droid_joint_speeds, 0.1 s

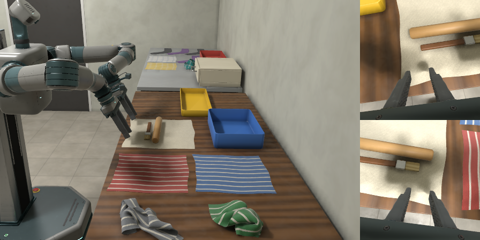R joints 111 43 -119 135 -119 71 100, 553 -196 41, 47 0 -88, -1 -100 0, 45. L joints 93 20 -95 125 -118 92 105, 556 25 41, 47 0 -88, -1 -100 0, 45. Torso joints 570. Base. Camera 753 -1606 676, 2 93 -37, 100 -2 2

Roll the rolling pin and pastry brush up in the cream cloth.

[-0.13, -0.02, -0.03, -0.04, -0.15, -0.02, 0.04, 0.65, -0.10, -0.01, -0.07, -0.04, -0.13, -0.05, -0.01, 0.65, -0.001, 0.000, 0.000, 0.00]
